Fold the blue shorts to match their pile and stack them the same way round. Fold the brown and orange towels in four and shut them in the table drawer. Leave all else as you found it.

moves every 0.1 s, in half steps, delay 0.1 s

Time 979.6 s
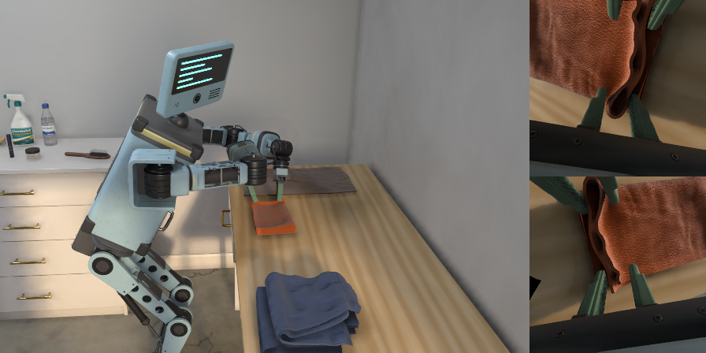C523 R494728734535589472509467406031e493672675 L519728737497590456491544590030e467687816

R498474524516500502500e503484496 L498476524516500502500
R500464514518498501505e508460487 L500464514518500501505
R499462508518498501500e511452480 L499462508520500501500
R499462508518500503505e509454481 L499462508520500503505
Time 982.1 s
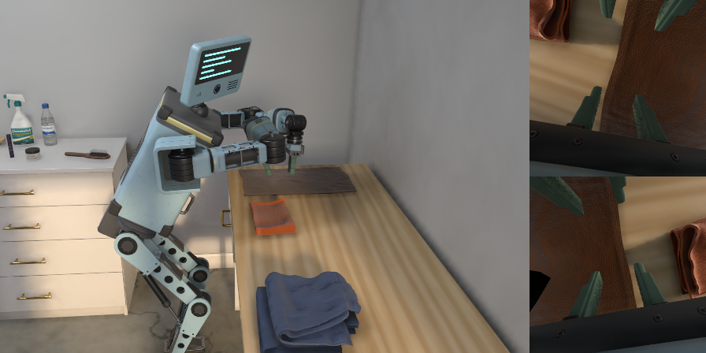C523 R509715776532594494510490401045e512661706 L534715779494598480490520598044e489675849

B504507500
B501503500
B499504500
B499509500
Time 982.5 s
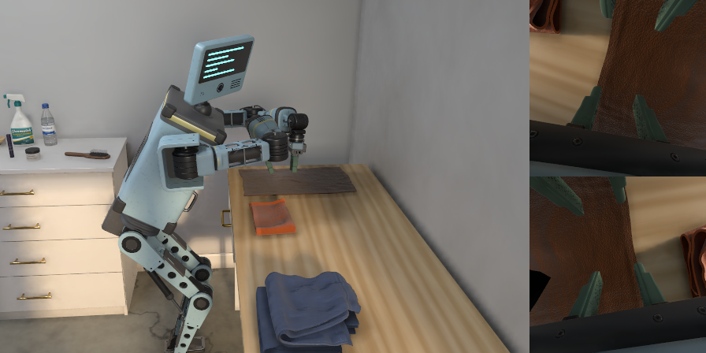C523 R510714779532595494510490401045e513661708 L536714782494598480490520598044e490675851

B500515500
B501520500
B500524501
B500528501
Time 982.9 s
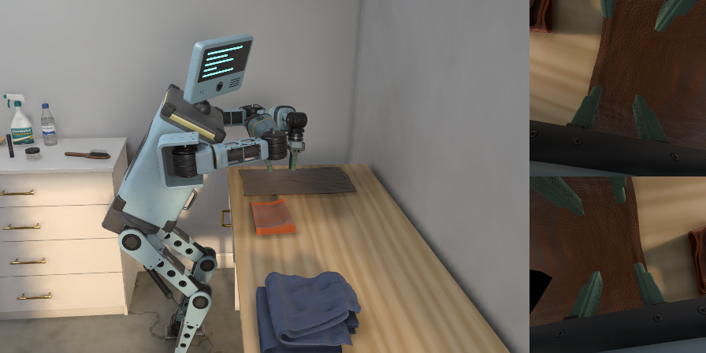C523 R509715786532595494510490401045e512661716 L535715788494598480490520598044e489675859

B500531500
B500533500
B500535501
B500536501
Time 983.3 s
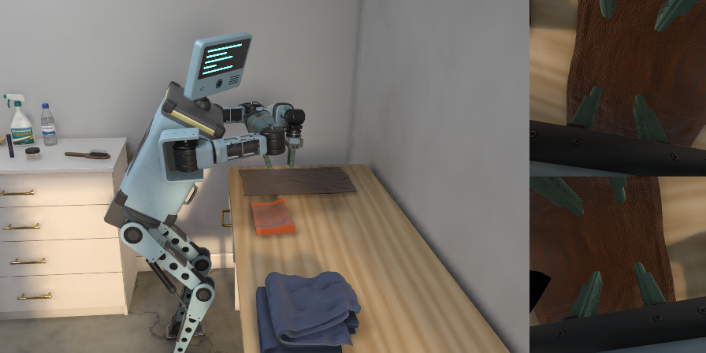C523 R508715800532594494511490401045e511661731 L533714802494598480490520598044e487675873

B500537500
B500537500
B500537501
B500535501
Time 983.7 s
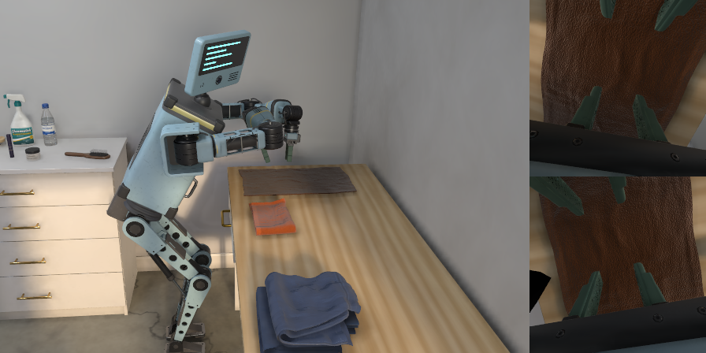C523 R506714816532594494511490401045e509661747 L531714819494598480490520597044e485675889

B500533500
B500531500
B500528501
B500524501
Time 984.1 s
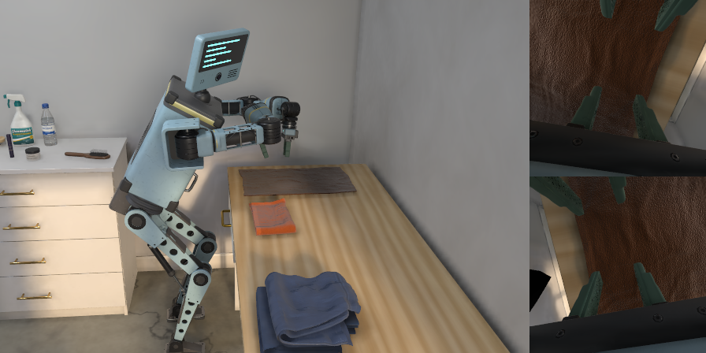C523 R504714830532594494511490401045e508661760 L530714833494598480490520597044e484675903

B500520500
B500515500
B500511500
B500506500
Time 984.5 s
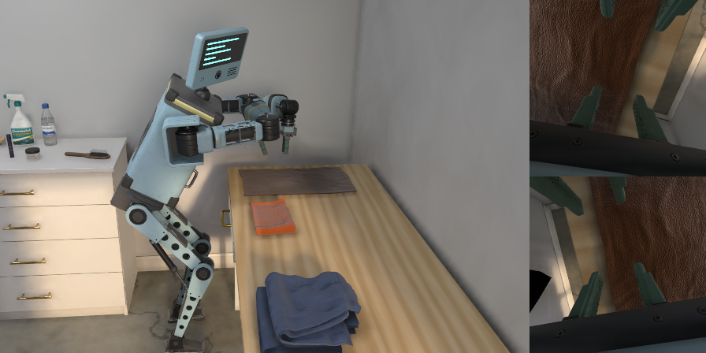C523 R503715839532594494511490401045e507661768 L529714842494598480489520597044e483675910

hold
hold
R485504496501500506500 L538504500504498488500
R470510495500502512500 L578508506508498477500
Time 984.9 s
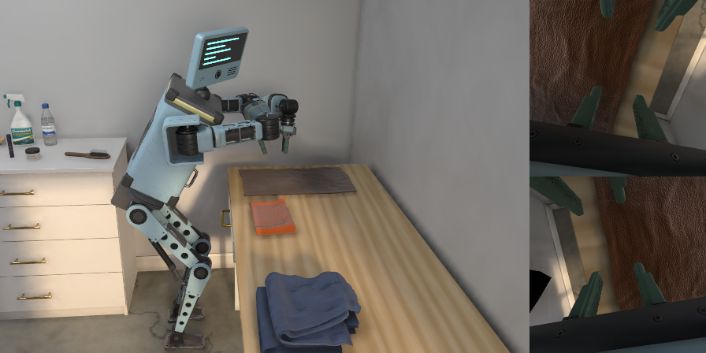C523 R503715839532595494511490401045e507661768 L530715842495598480489519598044e483675910

R464514494500502514500 L594510509511498471500
R464514494502502514500 L596510509511496471500
R462512494502502514500 L594510507509496471500
R462512494502500514500 L594510507509496469500
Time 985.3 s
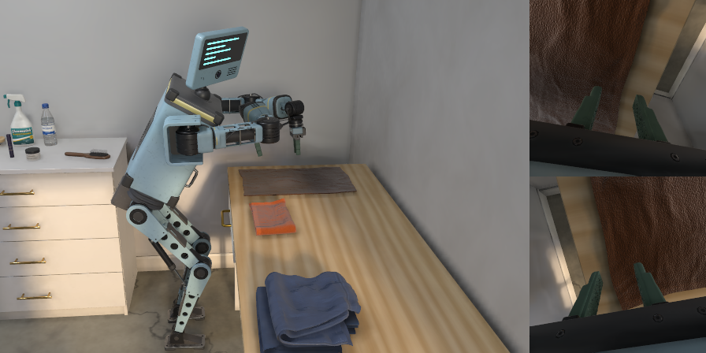C523 R495717838522597494511492401045e507666767 L549717843515598487490515598044e487674904

R464512494500500514500 L596510507511496469500
R464512494500502514500 L596510507511496469500
R464512494502502514500 L594510507509498469500
R464514494502502514500 L592510506509498469500
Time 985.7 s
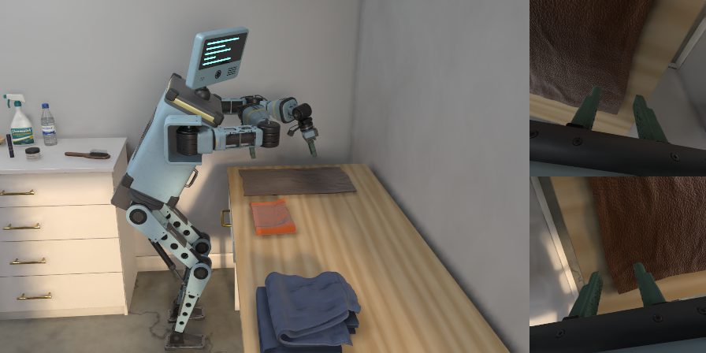C523 R487720836511599495511494401045e507670767 L570719845536593495490509599044e491675896

R462512494502502514500e501514496 L594510507511496469500
R464512496500502514500 L588510506510496473500
R480508497 L556506505505498483500
R494502499 L520502501501500492500
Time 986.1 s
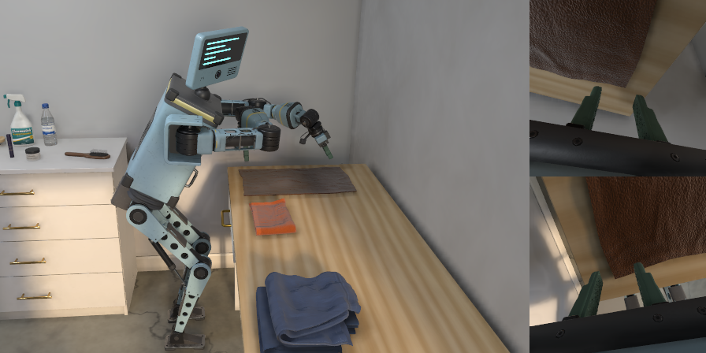C523 R480722835501600495510495401045e507673766 L588721846553585502490504599044e495676888

hold
hold
R497520504502500500500 L505518507
R497540508 L510538512502500500500
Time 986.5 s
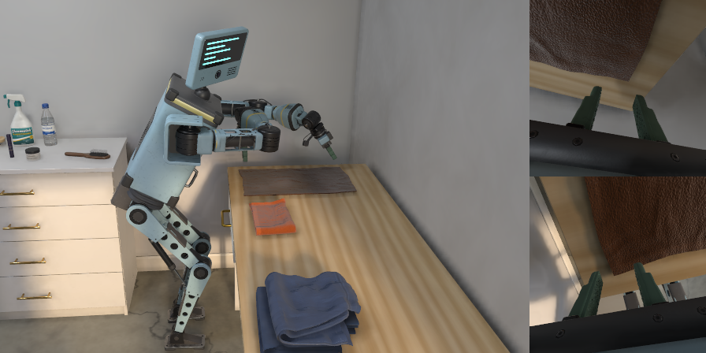C523 R480722835501600495510495401045e507674766 L589721847555584502490505599044e494677888

R494548511502500500500 L510548514
R495544509 L509546509
R497538506 L505538507
R500532502 L502530502
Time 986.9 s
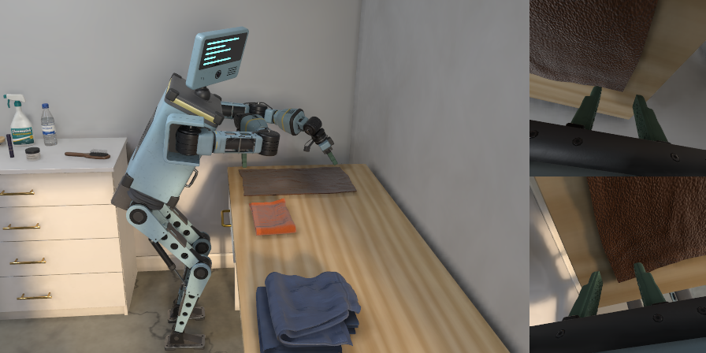C523 R478732837501600496510496401045e506679767 L591731849554584502490504599044e494681886

R500530500 L500528500
R500528500 L500526500
R500518500 L500516500
L500510500502500500500
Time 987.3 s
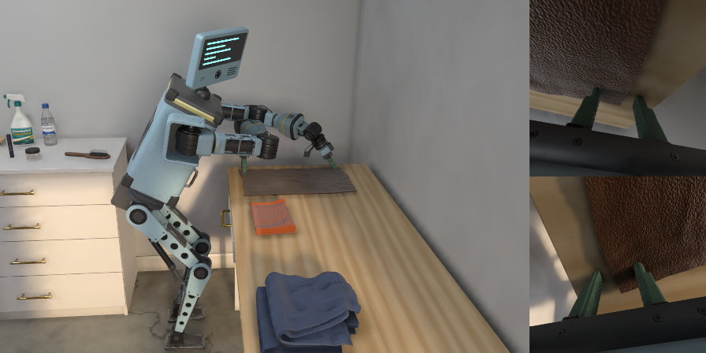C523 R478737837501600497510497401045e506681767 L591736849555584502490504599044e494683885

hold
R500510500500498502500
hold
hold
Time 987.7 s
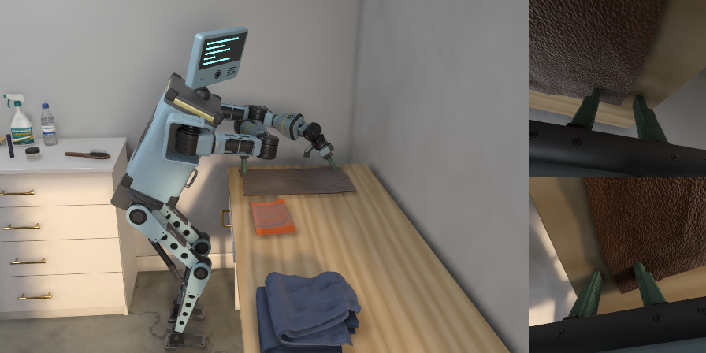C523 R478737837500600497510497401045e506682767 L591736849555583503490503599044e494683885

R500508498500500500500 L500508500
R501506496500500500491 L500506498500500502492
R501506494 L501506496
R502506490500500500487 L501506492500500502485
R502506490498500500500 L501506492
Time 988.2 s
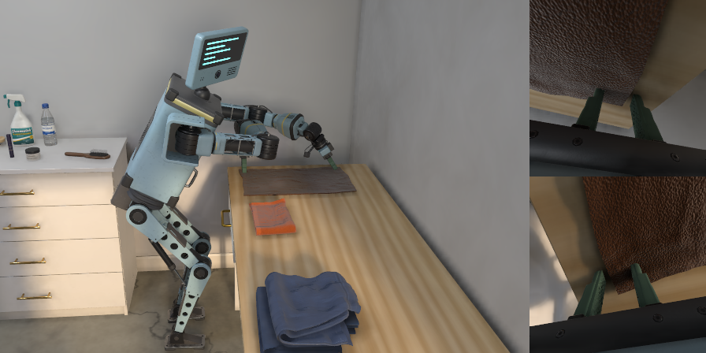C523 R479737837501600496510496401030e506682766 L591735848555583502490504599030e494683884

R502506490498500500490 L501506492498500500490
R502506488498500502490 L500506490498500500490
R502506490498500502492 L499506492498498502492
R502506490496500499500 L502506490496500501500
